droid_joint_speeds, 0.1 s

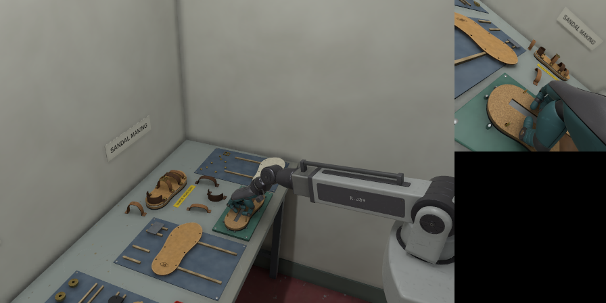R joints 16 77 47 17 -42 -23, 655 -115 824, 0 5 -100, 100 -1 0, 2, tips 18 32 104, 18 63 105, 7 35 84, -8 31 77, -18 32 69. Torso joints 646. Base. Camera 262 911 1758, 34 -79 -51, -92 -40 0

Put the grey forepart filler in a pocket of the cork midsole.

[0.00, 0.00, 0.000, 0.00, 0.00, 0.00, 0.98, 0.000, 0.000, 0.000, 0.000, 0.000, 0.000, 0.000, 0.000, 0.000, 0.000, 0.000, 0.000, 0.000, 0.000, 0.000, 0.000, 0.000, 0.000, 0.00]
